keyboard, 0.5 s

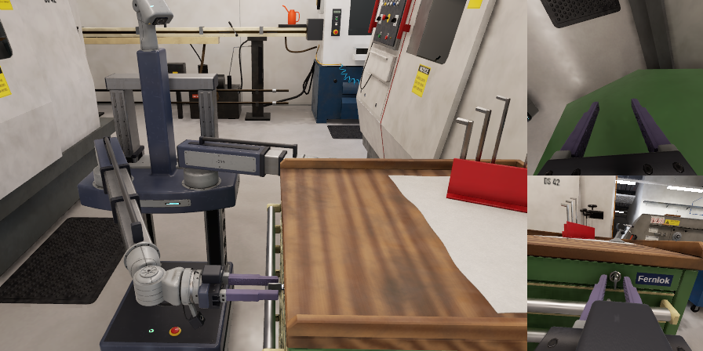R 15 501 607, 100 0 -3, -3 0 -100, 30. L 311 724 1202, 33 94 -8, 89 -34 -30, 59. Camera 1472, 0 40 92, 100 0 0

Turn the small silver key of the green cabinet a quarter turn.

R> x30
